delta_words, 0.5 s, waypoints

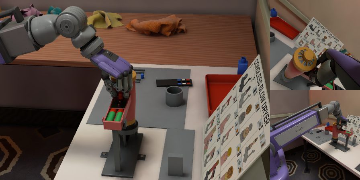R -62 598 1050, 0 100 0, 96 0 -26, 4, tips 15 31 122, 15 65 123, 6 36 86, -8 31 76, -18 32 67. Base. Camera 795, -2 49 87, 100 4 0

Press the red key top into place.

R left 6 up 26 away 1 tipaway 2 open 1t500500500i500500500m500500501r500500502l500500504 B500500500
